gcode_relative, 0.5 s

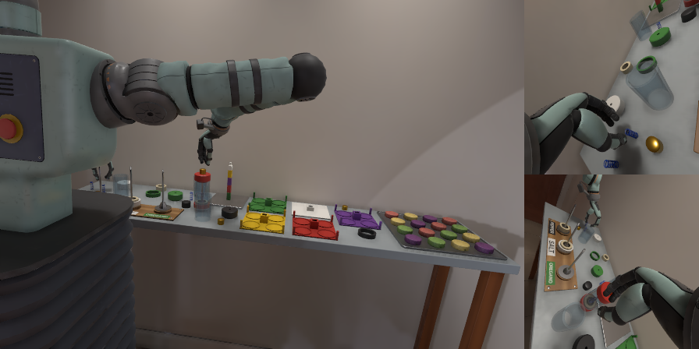R 369 -255 1046, 0 0 -100, 77 64 0, 16, tips 12 25 104, 20 54 105, 5 54 105. L 502 188 914, -1 -1 -100, -87 50 0, 22, tips 13 -22 105, 20 -57 105, 5 -56 105. Base. Camera -522 -515 1244, 97 9 -24, 11 -99 8

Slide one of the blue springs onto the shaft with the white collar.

T2 G91 G1 X0.3 Y-0.1 Z-6.0 A0.4 B-0.2 C0.0 S23.1
